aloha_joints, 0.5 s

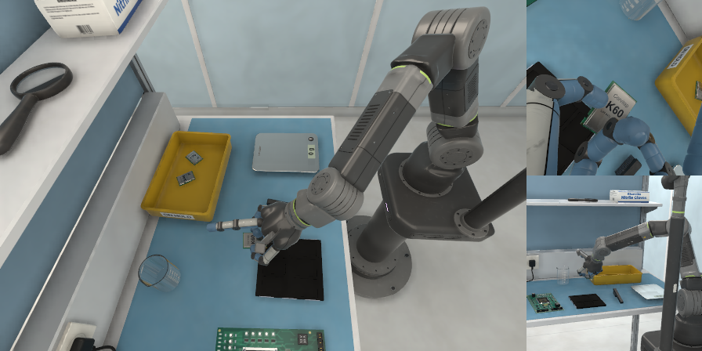R joints 9 24 57 102 114 -44 -15, 551 304 994, 65 9 -75, 11 -99 -2, 29, tips 0 -20 133, 115 0 129, 0 26 132, 20 0 94. Camera 467 516 1582, 10 -56 -82, -99 -7 -7
[0.158, 0.421, 0.987, 1.785, 1.991, -0.761, -0.257, 0.19, 0.000, -0.020, 0.133, 0.115, 0.000, 0.129, 0.000, 0.026, 0.132, 0.020, 0.000, 0.094]

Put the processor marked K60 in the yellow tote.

[0.480, 0.631, 1.078, 1.667, 2.011, -0.460, -0.854, 0.09, 0.000, -0.017, 0.131, 0.115, 0.000, 0.129, 0.000, 0.021, 0.130, 0.020, 0.000, 0.094]
